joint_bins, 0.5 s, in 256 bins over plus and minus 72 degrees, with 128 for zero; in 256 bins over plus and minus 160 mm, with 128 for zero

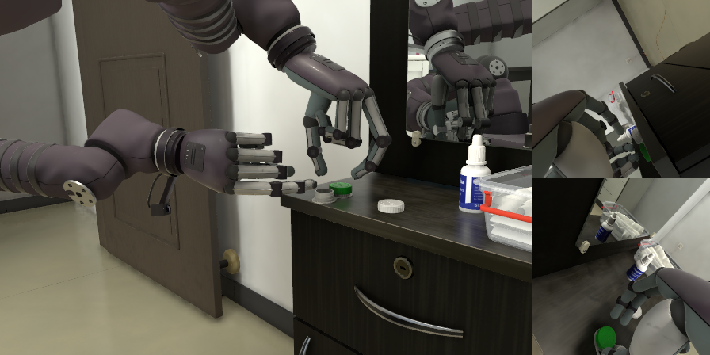R joints 43 52 64 88 -100 99 120, 671 -413 663, 3 -1 -100, 7 -100 1, 36, tips 13 16 141, 24 67 141, 5 67 140, -9 32 70, -22 31 63. L joints 11 98 68 89 -134 6 -54, 638 -362 650, 74 -66 -14, 67 74 1, 43, tips 15 -1 139, 15 -83 141, 7 -35 80, -9 -32 70, -22 -32 63. Torso joints 181. Camera 92 -680 789, 81 54 -21, 55 -84 -4

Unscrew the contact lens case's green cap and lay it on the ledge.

126 127 126 127 130 128 130 80 129 129 128 128 128 128 129 128 129 128 128 128 128 128 128 128 128 128 128 128 128 128 97 128 128 128 128 128 128 128 128 128 128 128 128 128 128 128 128
